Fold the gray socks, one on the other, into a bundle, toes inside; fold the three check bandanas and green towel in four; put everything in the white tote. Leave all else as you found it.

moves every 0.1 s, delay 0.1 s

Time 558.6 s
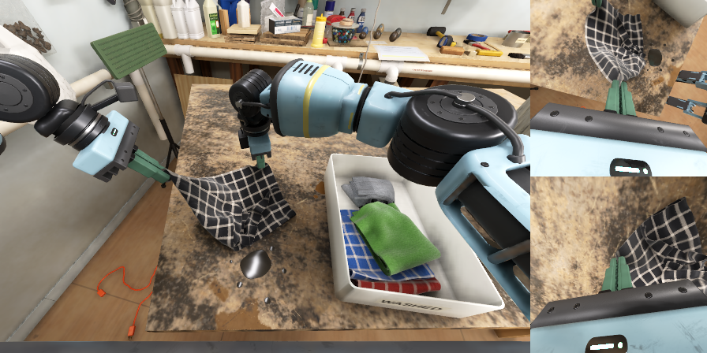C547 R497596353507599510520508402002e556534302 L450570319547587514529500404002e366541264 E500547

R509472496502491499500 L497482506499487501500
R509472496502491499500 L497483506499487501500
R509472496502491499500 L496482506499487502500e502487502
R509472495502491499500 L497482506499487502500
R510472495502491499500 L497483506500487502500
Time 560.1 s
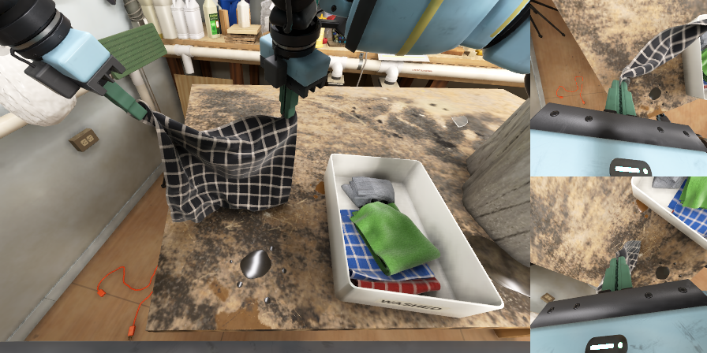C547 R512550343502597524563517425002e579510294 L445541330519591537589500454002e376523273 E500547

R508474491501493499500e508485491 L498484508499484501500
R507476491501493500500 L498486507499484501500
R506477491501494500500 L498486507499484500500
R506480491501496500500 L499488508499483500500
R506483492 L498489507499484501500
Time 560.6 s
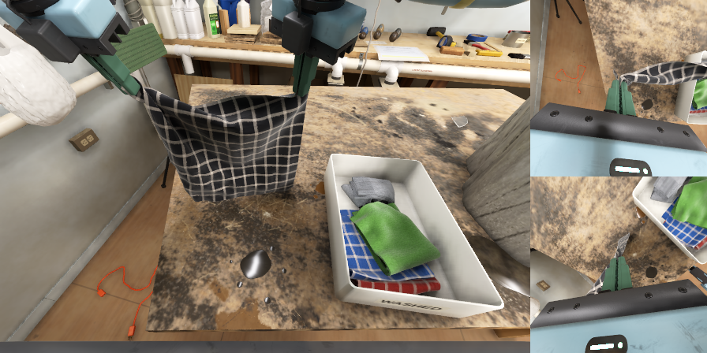C547 R516537338500596527572519433002e583504289 L444533334507592538598500483002e382515276 E500547

R505487494 L499493505499487501500
R502491496 L499495504499491500500
R501495498 L499497503500495500500
hold
hold
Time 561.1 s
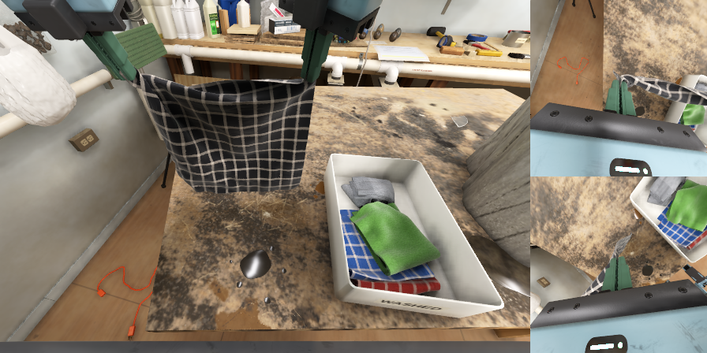C547 R518532335500596527572519434002e584502288 L444530336500593538600500501002e386513278 E500547

hold
hold
hold
hold
hold
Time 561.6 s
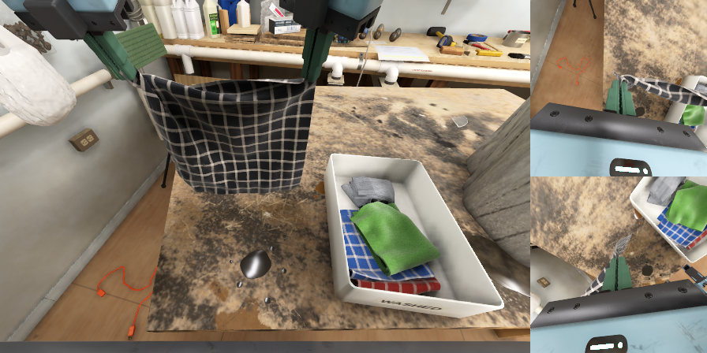C547 R518532335500596527572519434002e584502288 L444530336500593538600500500002e385513278 E500547

hold
hold
hold
hold
hold
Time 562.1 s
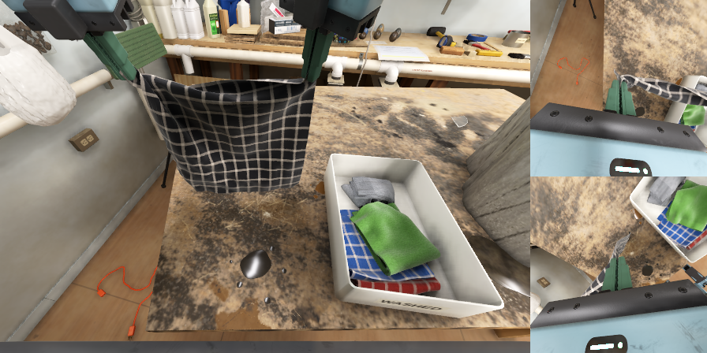C547 R518532335500596527572519434002e584502288 L444530336500593538600500500002e385513278 E500547

hold
hold
hold
hold
R500496498 L499496498
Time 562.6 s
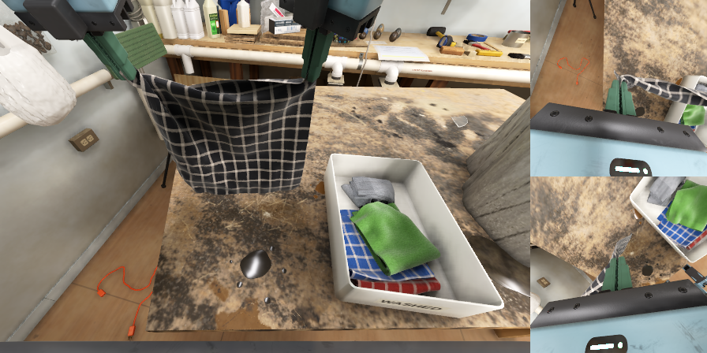C547 R518532335500596527572519434002e584502288 L444530336500593538600500500002e385513278 E500547

R501492496 L499492497
R502488495 L498488495
R503486494 L498486494499500500500
R502484494 L497484494
R502485494 L497484495
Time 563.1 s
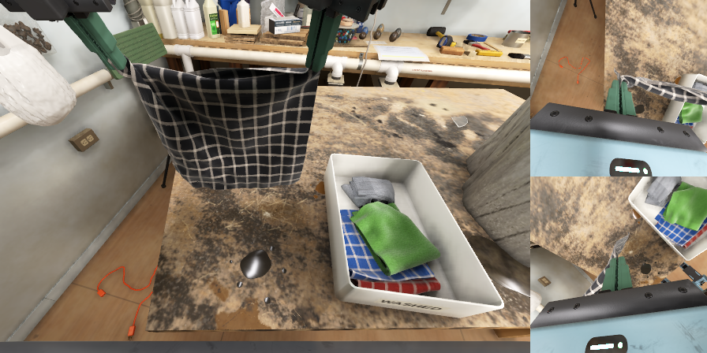C547 R519525333500596527572519434002e584499286 L443524333500593537600500500002e386510277 E500547

R502488495 L498487496
R502491496 L499491497
L499496498
hold
hold
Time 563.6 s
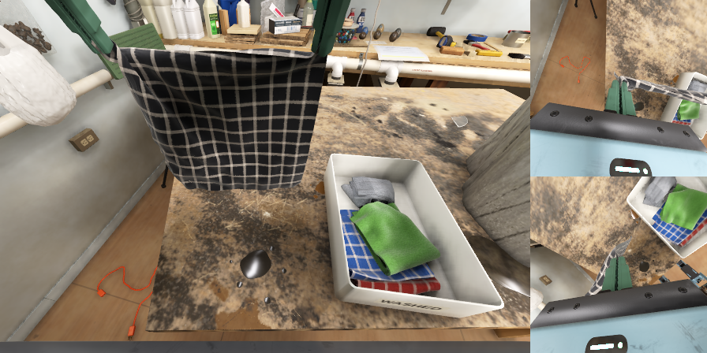C547 R519521331499596527572519434002e584497285 L442520332500593537600500500002e386509277 E500547

hold
hold
hold
hold
hold
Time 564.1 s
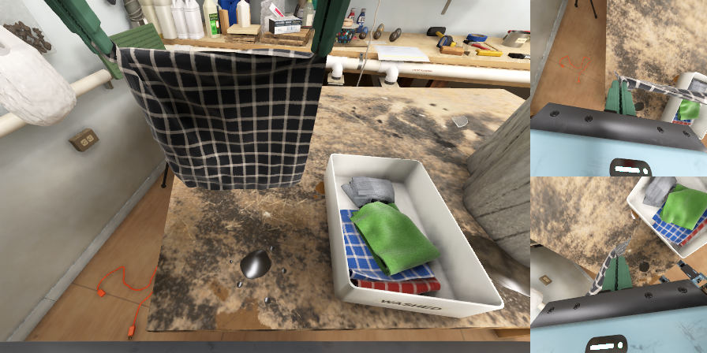C547 R519521331499596527572519434002e584497285 L442520332500593537600500500002e386509277 E500547

hold
hold
hold
hold
hold
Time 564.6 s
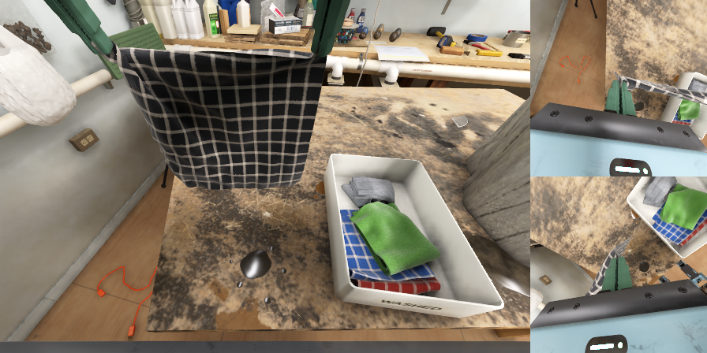C547 R519521331499596527572519434002e584497285 L442520332500593537600500500002e386509277 E500547

hold
hold
hold
R500499501501502500500 L500500502500504501500e500497498
R500499503501504501500 L500500503500508503500
R501500504501506502500 L500499504500512505500
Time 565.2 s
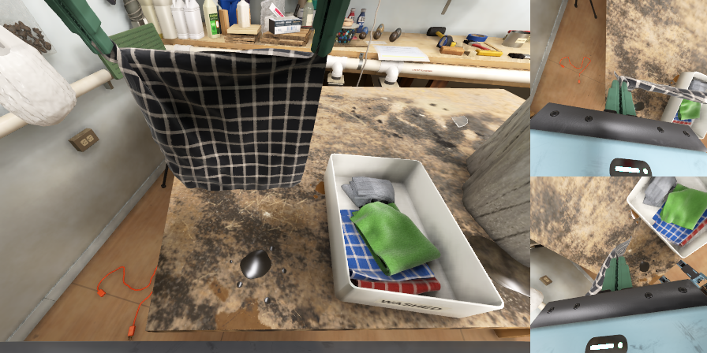C547 R519521331500596528571520432002e584497285 L442520332500593537600501496002e386508276 E500547

R501500505502507502500 L500500505499515506500
R501500506502508502500 L500500506499516506500
R500500506502508502500 L500500506500516506500
R500500506502508502500 L500500506500517506500
R500500505502508503500 L500501505499517507500
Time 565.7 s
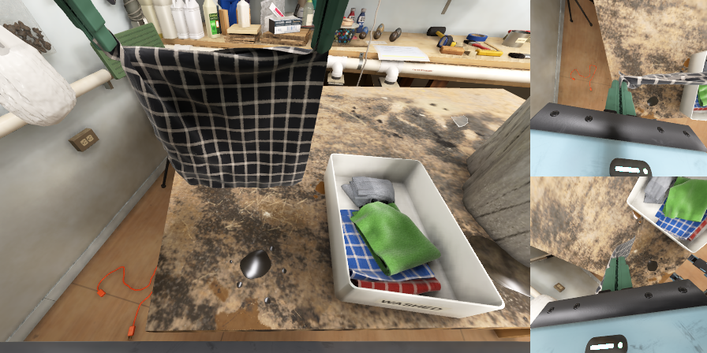C547 R519521334500595531560525424002e584497285 L442519335501593536594512469002e388509278 E500547

R501500505501508503500 L500501505499516507500e502496499
R501500506501507503500 L500500506500516507500e502491496
R500500506502507502500 L500499506500517506500e502494498
R500500506502508502500 L499500506499516506500e503498501
R500500506501508502500 L499501506499516506500
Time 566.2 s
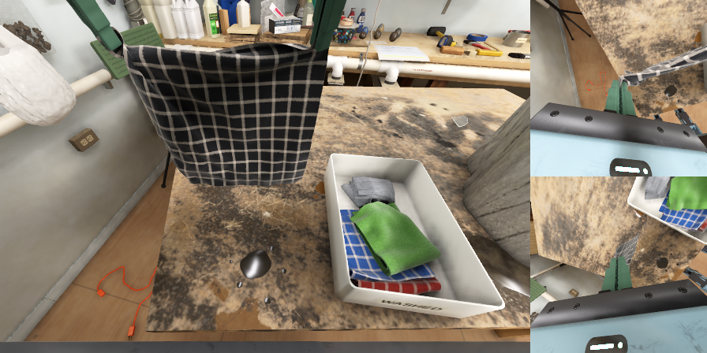C547 R520521337500594533549529418002e584497285 L442519338500594535580521444002e389506278 E500547

R501501506501508503500 L500501506500516507500
R501500506501508503500 L500500506501516507500
R501500506501508503500e499497498 L500500506501517506500
R500500506501507503500 L499501506501517506500
R499500506501507503500 L499501506501516507500
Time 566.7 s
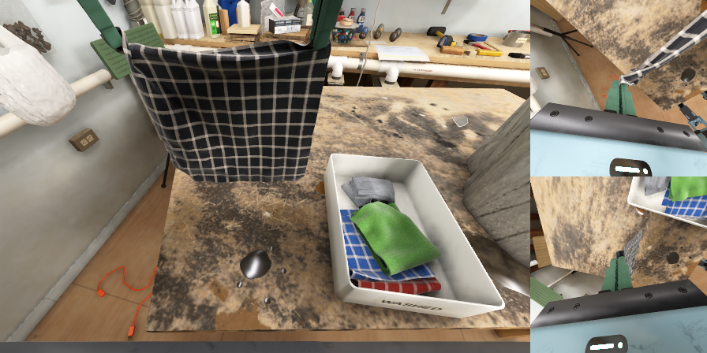C547 R520521340500594535533533412002e583496285 L442520341500594535553529421002e391507279 E500547

R500501507501508502500 L500500506501516507500
R501501507501508502500 L500501507500516506500
R500500506501507503500 L500501507500516506500
R500501506501507503500 L500501506501516507500
R501501506501508503500 L499501506501517507500e501498500
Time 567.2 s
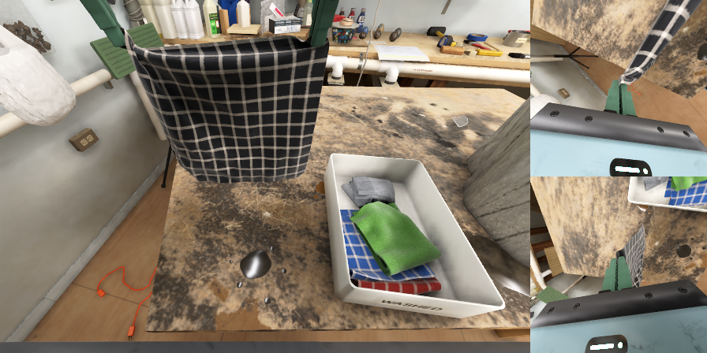C547 R520521344500593537519536409002e582497286 L442520345500593536524535409002e393508281 E500547

R500501507501508503500 L499501506501517506500
R500500507501508503500 L500500506501516506500
R500501506500507503500 L500501507501516506500
R500500506501507503500 L500500507501516507500
R500501507501508503500 L500500506501516507500
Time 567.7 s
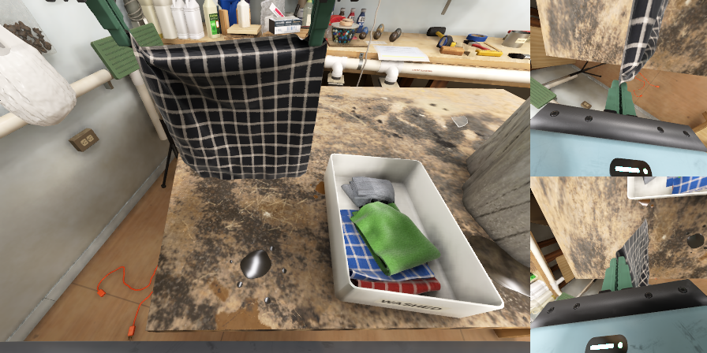C547 R520522347500593538504538407002e580497286 L442521348500593538491537408002e394508282 E500547

R500500506501508503500 L500501506500516507500
R500500506501507503500 L500501506500516507500
R501500507501507503500 L500500506501516507500
R501501507500508503500 L500500506501516507500
R500500506500508503500 L499500507501516507500
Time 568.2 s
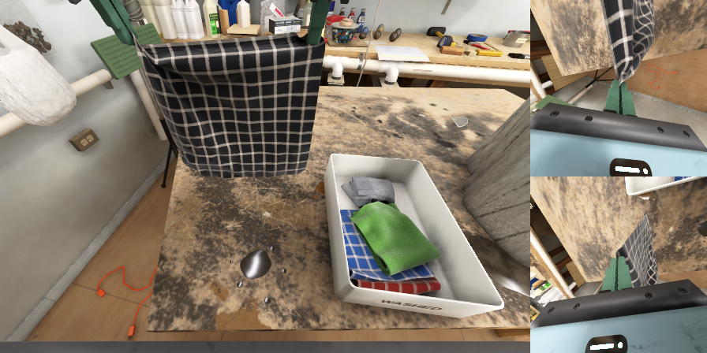C547 R520522351500592539489539409002e579498287 L442521352499592539459535416002e395509283 E500547

R499500506501507503500 L499500507501516507500e502498500
R499501506501507503500 L500500506501516507500e502497500
R500501506501507503500 L500500506501516507500
R501500506501508503500 L500500506501516507500
R501501507501508503500 L500501506500516507500
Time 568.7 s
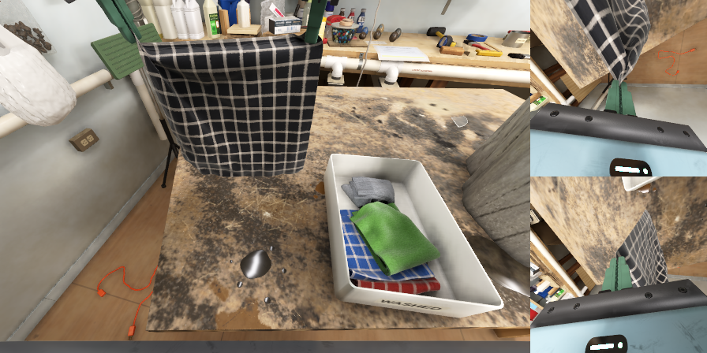C547 R520523354500591540474539412002e577498288 L441521355499591540432529433002e396509284 E500547

R500501507501507504500 L500500506500516507500
R500501506501507504500 L500500507501516507500
R500500506501508503500 L500500507501516507500
R500500507501508503500 L500500506501516507500
R499501507501507504500 L500501506501516507500
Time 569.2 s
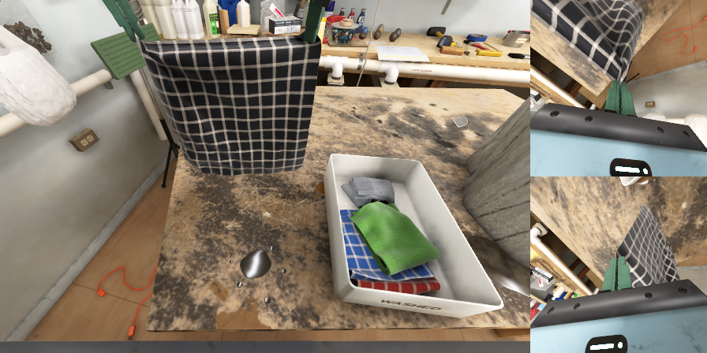C547 R520523358501591542459538417002e575499288 L441521359499591541412519457002e398509285 E500547

R500501506501507504500 L500501507500516507500
R500500506501508504500 L500501507500516508500
R500500507500508504500 L500501507501516508500
R500501507500508503500 L499501507501516507500e502498500
R500501506501508503500 L499501507501516507500
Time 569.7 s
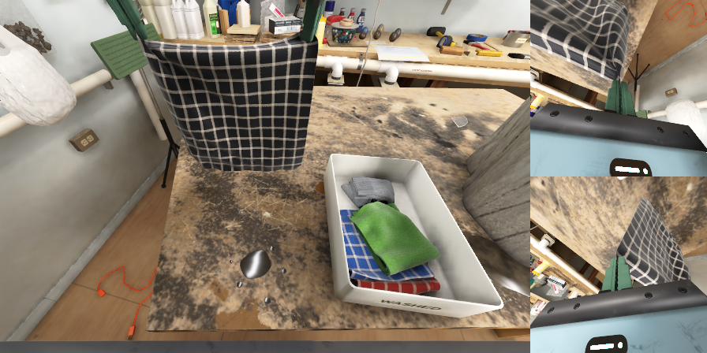C547 R520523362500590543445536424002e573500289 L441522362499591542401506486002e400509286 E500547

R500501506501507503500 L500501506501516507500
R501500507501507504500 L501501506501515507500
R500501506501506503500 L500501505501513506500
R500501504501505502500 L499501504500509505500
L499501502500505503500
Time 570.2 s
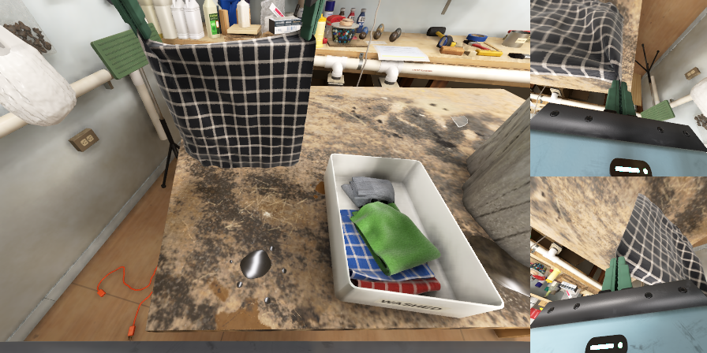C547 R519524365500590544434533432002e572500290 L442522365500590544401494513002e401510287 E500547

hold
R501500500
hold
hold
hold
